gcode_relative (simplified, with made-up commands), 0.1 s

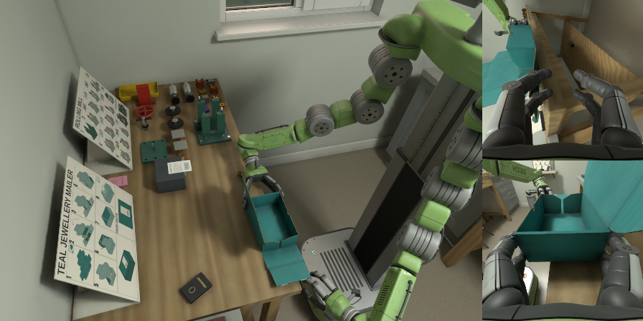R 509 -88 896, 0 96 -29, 100 0 0, 125, tips 18 -71 147, 18 70 147, -18 69 148, -18 -70 148. L 442 231 835, 33 -88 -35, -12 33 -94, 32, tips 18 24 147, 18 -24 147, -18 -24 147, -18 25 146. Base. Camera 822 594 1893, -21 -66 -72, -96 26 4

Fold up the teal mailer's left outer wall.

T1 G91 G1 X0.0 Y0.0 Z0.0 A0.0 B0.0 C0.0 S109.6
T1 M100 (middle) 0.0 0.9 0.8
T1 M100 (ring) 0.0 -1.1 0.0
T2 G91 G1 X0.2 Y-3.1 Z14.2 A1.5 B-0.7 C-3.3 S32.5
